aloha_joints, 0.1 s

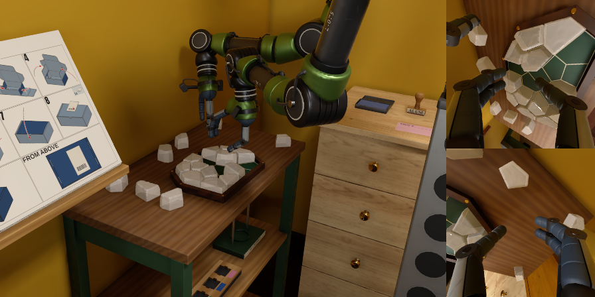R joints -4 29 58 27 -107 59, 599 -151 86, 4 -11 -99, 63 -77 11, 47, tips 0 -32 146, 12 32 147, -12 31 147. L joints -38 11 85 4 -108 36, 480 -39 89, 46 4 -89, -89 8 -46, 48, tips 0 33 145, 12 -32 147, -12 -32 147. Torso joints 744. Base. Camera -119 1072 641, 43 -80 -42, -87 -49 4
[-0.655, 0.185, 1.484, 0.068, -1.891, 0.628, 0.38, 0.000, 0.033, 0.145, 0.012, -0.032, 0.147, -0.012, -0.032, 0.147, -0.072, 0.502, 1.011, 0.475, -1.868, 1.026, 0.37, 0.000, -0.032, 0.146, 0.012, 0.032, 0.147, -0.012, 0.031, 0.147, 0.744, 0.000, 0.000, 0.000]

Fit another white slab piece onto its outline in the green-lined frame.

[-0.541, 0.233, 1.438, 0.232, -1.885, 1.050, 0.38, 0.000, 0.034, 0.146, 0.012, -0.032, 0.147, -0.012, -0.032, 0.147, -0.176, 0.569, 0.908, 0.174, -1.935, 0.553, 0.37, 0.000, -0.032, 0.146, 0.012, 0.031, 0.147, -0.012, 0.031, 0.147, 0.743, 0.000, 0.000, 0.000]
